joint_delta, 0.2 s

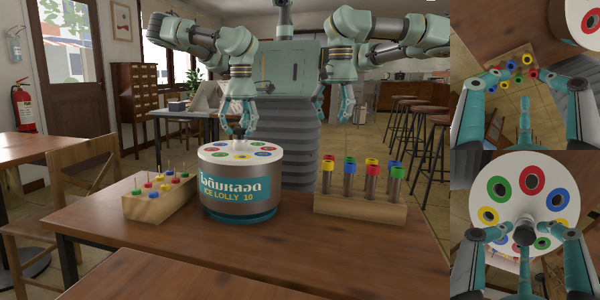R joints 108 25 -106 111 -105 92 -121, 440 -81 967, 0 0 -100, 100 -7 0, 46, tips 0 -31 146, 27 16 146, -27 15 146. L joints 100 44 -86 124 -117 117 -48, 399 181 1009, 0 0 -100, 2 -100 0, 56, tips 0 36 146, 31 -18 147, -31 -18 146. Torso joints 339. Base. Camera 1276 108 1129, -93 -26 -25, -27 96 -1

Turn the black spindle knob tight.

R500500500500500500499499t500502500i499499500m501500500 L500500500500500500500501t500500500i500500500m500500500 B500500500
